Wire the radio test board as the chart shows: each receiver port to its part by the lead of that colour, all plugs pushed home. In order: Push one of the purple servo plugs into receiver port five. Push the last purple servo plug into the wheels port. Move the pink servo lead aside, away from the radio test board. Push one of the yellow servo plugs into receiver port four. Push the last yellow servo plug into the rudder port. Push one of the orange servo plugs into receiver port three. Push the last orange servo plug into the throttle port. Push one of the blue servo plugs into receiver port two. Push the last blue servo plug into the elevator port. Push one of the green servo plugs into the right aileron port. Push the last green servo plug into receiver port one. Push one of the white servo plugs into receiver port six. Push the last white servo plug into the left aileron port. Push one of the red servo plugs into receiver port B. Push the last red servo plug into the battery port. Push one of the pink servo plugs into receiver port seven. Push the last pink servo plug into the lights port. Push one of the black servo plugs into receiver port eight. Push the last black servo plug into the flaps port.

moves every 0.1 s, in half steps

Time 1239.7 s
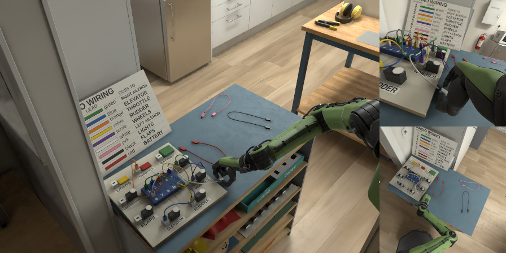C541 R518764468466592483438491578008t518530606i518563608m506544574r490540566e615710492

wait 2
R500500500
hold
Rt500504500i500496500
Rt500505500i501495500
Ri501495500
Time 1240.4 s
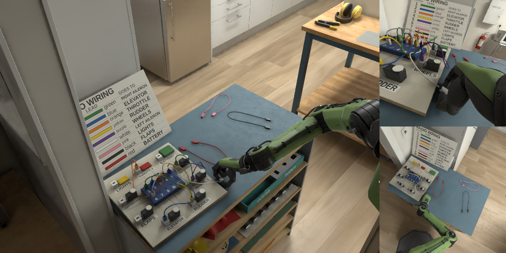C541 R518766468466593483438492578004t518533607i518560608m506544574r490540566e615711492

Ri501495500
Ri500495500
Rt500502500i500495500
Rt500499499i500499499
Rt501501498i501498498m500500498r500500498
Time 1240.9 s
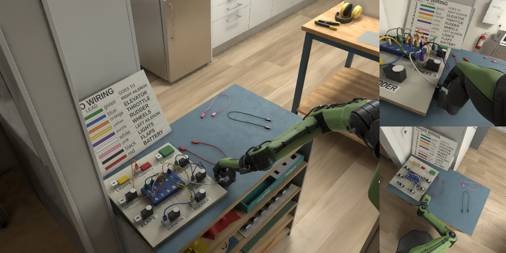C541 R518766468466593483438492578000t517535607i519555609m506544574r490540566e615711492

R500498500t501503498i501497497m500500497r500500497
R500494500t500504498i500496498m500500497
R500488500500500502500m500500497r500500497
R500478500m500500497r500500497
R500470500503500504500t500504499i501496498m500500497
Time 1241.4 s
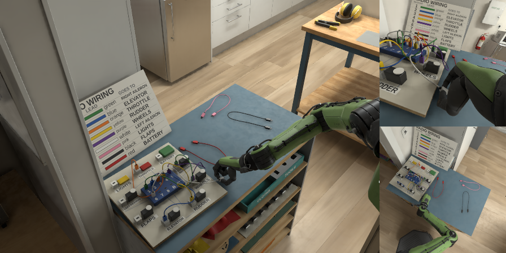C541 R518764468465592483438491578000t518535606i519555608m507544570r490540562e615709493

R500466500503502504500m500500497r500500497
R500466500503502504500m500500497
R500478498
Rm500500497r500501498
R500498498
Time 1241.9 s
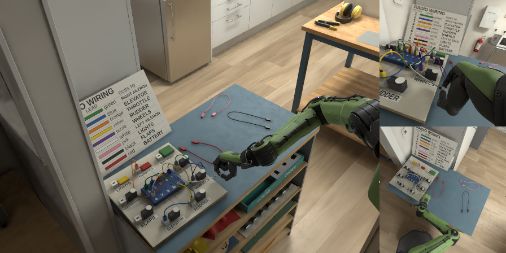C541 R518757468463592485439488579000t517536606i519555608m507544566r490540558e613704496

hold
R502498498m500501499r500502499
R510498490496512499500
R519498482489524498500
R524498475485532497500
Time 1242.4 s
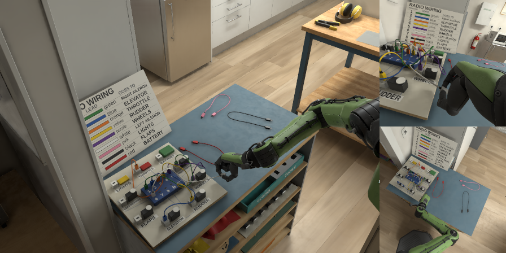C541 R520757466462591485446491583000t517536606i519555608m507545564r490543556e614707494

R526498475485532497500
R525498473485532495500
R523500473485532495500
R521502473483532495500
R521504473485530495500
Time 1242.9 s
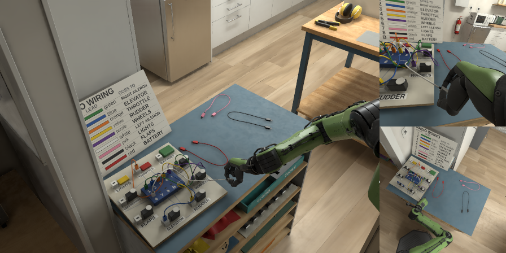C541 R526756460461591483469504595000t517536606i519555608m507545564r490543556e614719484

R521504473484530493500
R517506474484532493500
R506512480486532492500
R497516486489528494500
R495512493493518497500
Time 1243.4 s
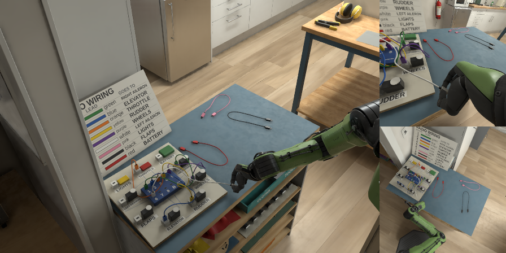C541 R529758454461590482497518598000t517536606i519555608m507545564r490543556e611727472

R497504496498508498500
hold
hold
R500510500498506492500
R500520500499512484500
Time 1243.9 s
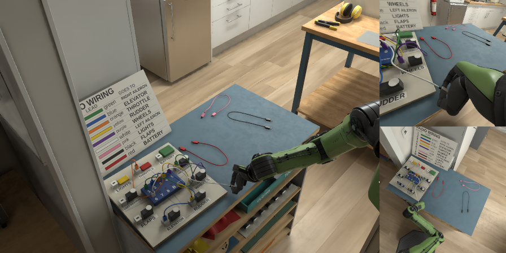C541 R529760454462591482504521598000t517536606i519555608m507545564r490543556e610729470

R500524498499514484500
R500520498497510486500
R500518500498506492500
R500512500
R502508500
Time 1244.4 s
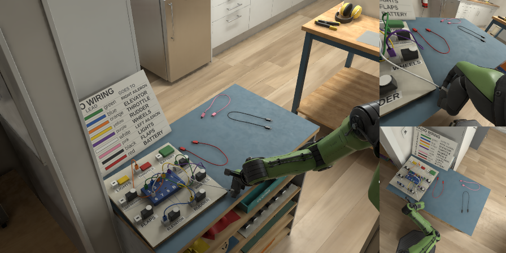C541 R529765453470594484514521597000t517536606i519555608m507545564r490543556e606731465

hold
hold
R500500500
Rt501502499
Rt500501500i500499500
Rt500499500i500501500
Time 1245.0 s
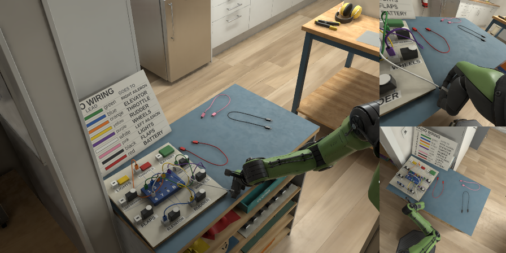C541 R529766453470594483514521597000t518535606i519555608m507545564r490543556e607731465

Rt500498500i500502500
Rt500496500i500504499
Rt500495500i500504499
Rt500494501i499508500m500499505r500498504
Rt500497500m500500506r500498506
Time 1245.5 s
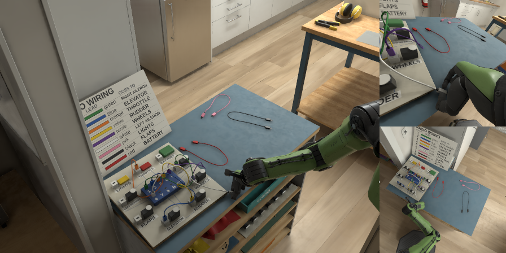C541 R529766453470594483514521597008t517530606i519561607m507544565r490542557e607731465

Rm500500506r500498507
Rm500500506r500499505
R500498500r500500504
R500492500r500500502
R500486500m500500501
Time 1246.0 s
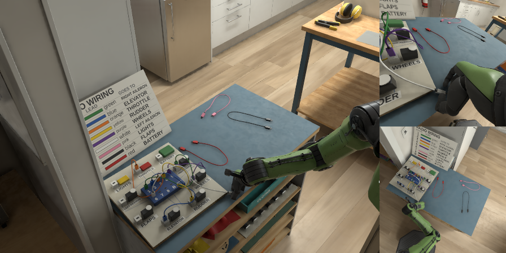C541 R529765453470594484514521597011t518529606i518565608m507544573r490540566e606731465

R506478499502500500500
R512472498502500502500
R520468496501498506500
R524468495502496510500
R518478497
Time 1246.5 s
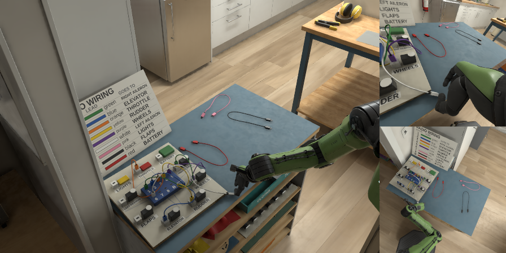C541 R532758453466593485512520597011t518529606i518565608m507544574r490540566e608730468

hold
R500500498500500500500
hold
hold
hold
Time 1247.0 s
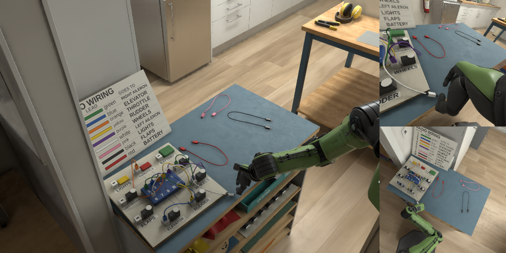C541 R533757452466593485511520597011t518529606i518565608m507544574r490540566e609729469

hold
hold
hold
hold
hold
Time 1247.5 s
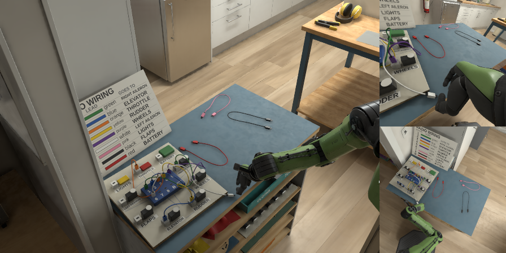C541 R533757452466593485511520597011t518529606i518565608m507544574r490540566e609729469

hold
hold
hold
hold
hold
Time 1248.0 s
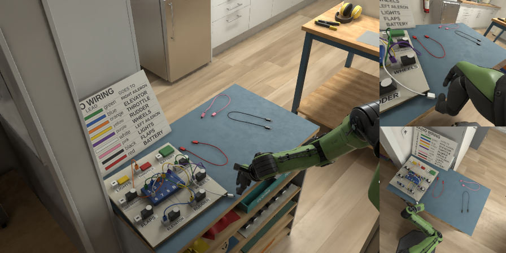C541 R533757452466593485511520597011t518529606i518565608m507544574r490540566e609729469

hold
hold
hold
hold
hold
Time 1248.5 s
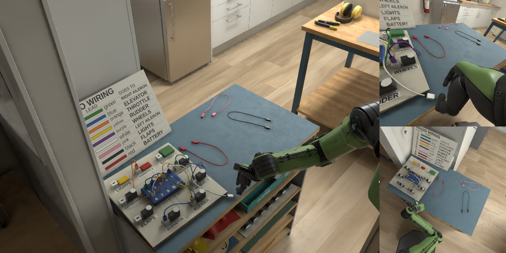C541 R533757452466593485511520597011t518529606i518565608m507544574r490540566e609729469

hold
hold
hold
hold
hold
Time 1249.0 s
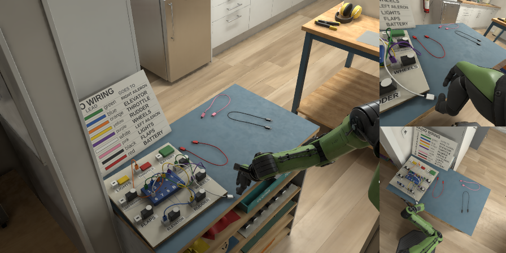C541 R533757452466593485511520597011t518529606i518565608m507544574r490540566e609729469

R500484500503490506500t500502500i500498500
R498470498504480511500i500498499
R498470500508470511500i500499500
R498480500511466506500t500502499i500498499
R498486500513464502500t500499500i499500500
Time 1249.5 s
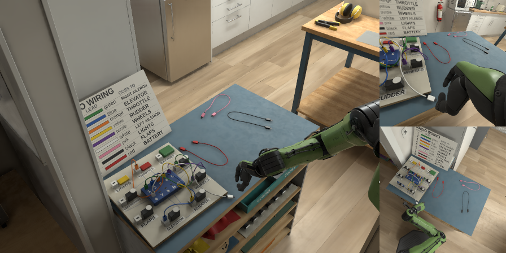C541 R533752453463591483491515598008t518531606i518563607m507544574r490540566e612726475

R498490498513464502500t500500501
R498492498513464502500i500501501
R500492500515464501500
R500490500515464501500
R498492500515464501500
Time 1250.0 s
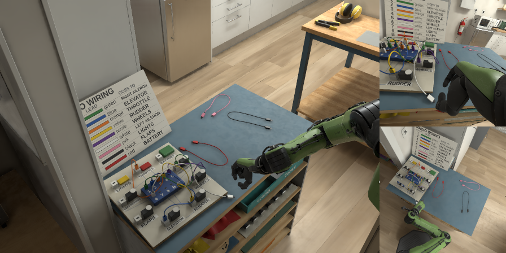C541 R533749453468593483460503592008t518531607i518564608m507544574r490540566e615720483

R498492500515466501500
R498492498516466499500
R500492498516466499500
R500494500516466499500
R500492502516466501500
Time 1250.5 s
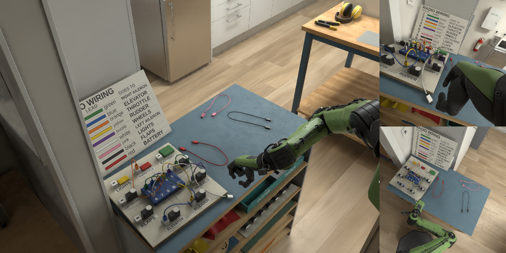C541 R532748453473595488434491575008t518531607i518564608m507544574r490540566e616711491

R500492500518466499500
R498494500518466499500
R498494498518466499500
R498494498518466499500
R498494498518466499500
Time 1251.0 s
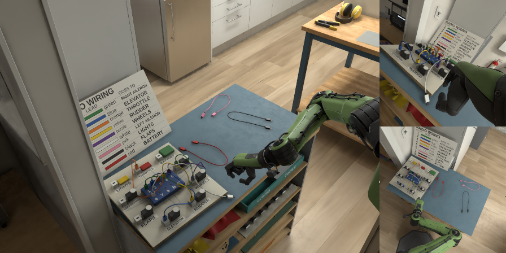C541 R532746453476597496415481549008t518531607i518564608m507544574r490540566e614699499

R498496498518466499500
R497500496518466497500
R495500495516466497500
R493500495516466497500
R493502495516466497500
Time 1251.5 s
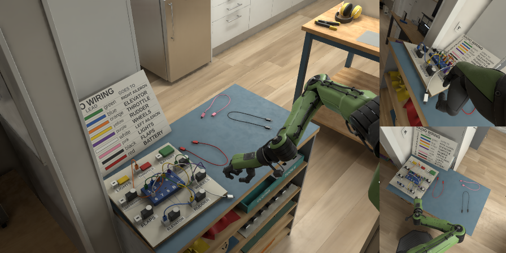C541 R531745453478598503405478522008t518531607i518564608m507544574r490540566e608686505

R491504494514464497500
R488506492512464498500
R488508490510464498500
R488510488507464497500
R487510486504462497500
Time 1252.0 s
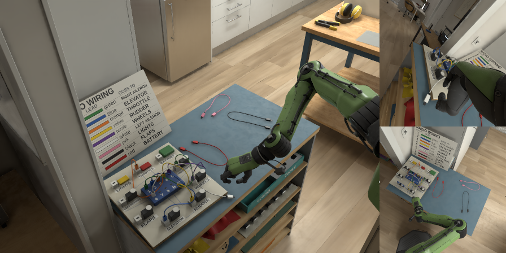C541 R528747451479597507403480485008t518531607i518564608m507544574r490540566e601674508

R485510487501462496500
R485510487499462496500
R487510486495462497500
R488508488493462497500
R490506490491464496500
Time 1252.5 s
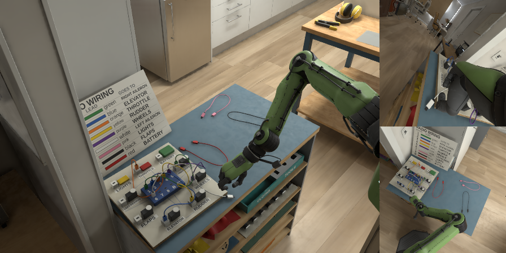C541 R525750447480598499413482453008t518531607i518564608m507544574r490540566e593664507

R494502491489464494500
R497498494486464492500
R500494498484464493500
R502490502484466493500
R505486503484466493500
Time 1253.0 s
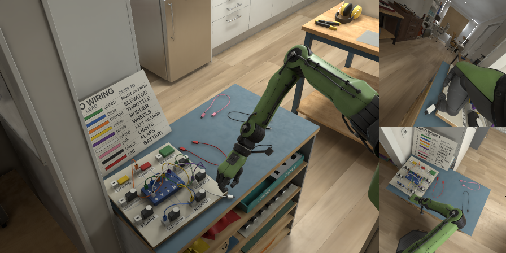C541 R524749446489598482431479431008t518531607i518564608m507544574r490540566e587658506

R507480507486466491500
R510476510486466489500
R513472514488466488500
R513468516492464489500
R511468516497464493500
